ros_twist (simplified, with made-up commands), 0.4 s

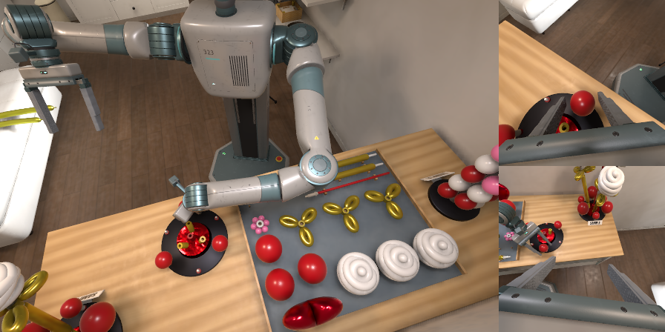R 474 -378 396, 49 9 -87, 17 -98 0, 128. L 555 -124 63, -16 -47 -87, -94 35 -1, 79. Base. Camera 832 218 882, -51 -13 -85, -16 99 -6

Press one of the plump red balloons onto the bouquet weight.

right_twist: {linear: {x: -0.001, y: 0.000, z: 0.000}, angular: {x: 0.00, y: 0.00, z: 0.00}}
right_gripper: {position: 0.128}
left_twist: {linear: {x: 0.005, y: 0.021, z: 0.033}, angular: {x: 0.00, y: 0.00, z: 0.00}}
left_gripper: {position: 0.078}
cmd_vel: {linear: {x: 0.000, y: 0.000}, angular: {z: 0.000}}
